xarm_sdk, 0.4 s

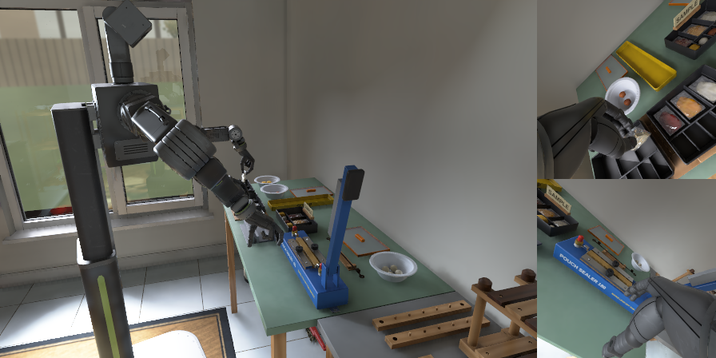R 343 -355 144, 0 0 -100, 94 -34 0, 74, tips 13 -4 105, 20 83 106, 6 83 105, -9 34 55, -18 33 50. L 581 309 150, -30 7 -95, -93 20 31, 1, tips 13 -32 103, 20 -46 104, 5 -46 104, -8 -34 51, -18 -34 47. Base. Camera -69 -1171 652, 44 84 -32, 88 -47 -2
right.set_servo_cartesian([343.3, -355.0, 144.0, -180.0, 0.3, 70.2])
right.set_gripper_position(786)
right.move_thumb(13.0, -4.0, 104.7)
right.move_index(20.5, 83.2, 105.6)
right.move_middle(5.6, 83.1, 105.2)
right.move_ring(-8.7, 33.9, 55.2)
right.move_little(-18.3, 32.9, 49.8)
left.set_servo_cartesian([581.5, 308.6, 149.5, 162.2, 0.5, -102.5])
left.set_gripper_position(15)
left.move_thumb(12.9, -32.2, 103.4)
left.move_index(20.0, -46.0, 104.4)
left.move_middle(5.1, -46.4, 104.2)
left.move_ring(-8.1, -34.5, 51.4)
left.move_little(-17.9, -33.9, 46.5)
base.move(0.0, 0.0, 0.0)

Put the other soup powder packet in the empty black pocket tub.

right.set_servo_cartesian([344.1, -358.6, 142.4, -179.9, 0.0, 70.2])
right.set_gripper_position(785)
right.move_thumb(13.1, -3.9, 104.8)
right.move_index(20.4, 83.1, 105.6)
right.move_middle(5.5, 83.2, 105.2)
right.move_ring(-8.8, 34.0, 54.4)
right.move_little(-18.1, 33.0, 49.8)
left.set_servo_cartesian([582.4, 304.9, 150.5, 162.2, 0.6, -102.5])
left.set_gripper_position(2)
left.move_thumb(13.0, -33.1, 103.2)
left.move_index(20.0, -45.7, 104.3)
left.move_middle(5.1, -45.9, 104.1)
left.move_ring(-8.2, -34.6, 51.4)
left.move_little(-17.6, -34.0, 46.6)
base.move(1.9, 19.9, 1.7)
